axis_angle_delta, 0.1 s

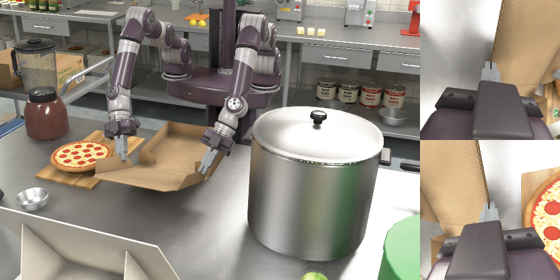R 626 -143 942, 57 32 -76, 15 -95 -29, 2. L 627 140 954, 56 -28 -78, -10 -96 28, 2. Base. Camera 1792 568 1681, -84 -29 -45, -33 94 1

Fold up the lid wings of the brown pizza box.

right position: 0.6 0.3 -0.5; rotation: -0.84 0.44 -0.31 5.9; gripper: 0.1
left position: 1.1 -0.4 -0.3; rotation: 0.88 0.32 0.35 5.2; gripper: 0.0
base: 0.0 0.0 0.0
